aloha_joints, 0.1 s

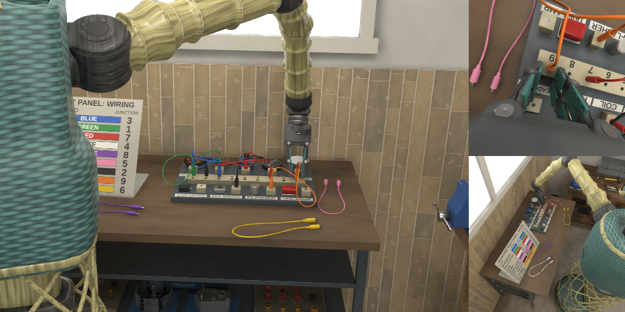R joints 120 58 -1 75 136 61 -6, 523 -784 53, -39 9 -92, 22 98 0, 25. Torso joints 845. Base. Camera -1227 -275 775, 92 -16 -35, -17 -99 2
[2.089, 1.021, -0.026, 1.316, 2.373, 1.071, -0.112, 0.23, 0.845, 0.000, 0.000, 0.000]

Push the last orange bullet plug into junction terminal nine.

[2.149, 1.014, -0.064, 1.334, 2.375, 1.091, -0.112, 0.28, 0.844, 0.000, 0.000, 0.000]
